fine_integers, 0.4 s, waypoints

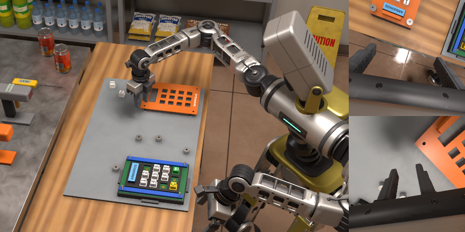R 314 -555 98, 0 1 -100, -98 -19 0, 34. L 540 65 234, 33 -28 -90, -64 -77 0, 110. Base. Camera 1146 654 1472, -45 -55 -70, -79 61 3
31383,-55534,9801,-24239,19910,34,3404,53959,6454,23417,27531,-9890,6235,11000,0,0,0

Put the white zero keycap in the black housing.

25196,-68732,8257,-21106,23235,-79,3404,53975,6444,23404,27539,-9891,6232,11000,-28,4,-4
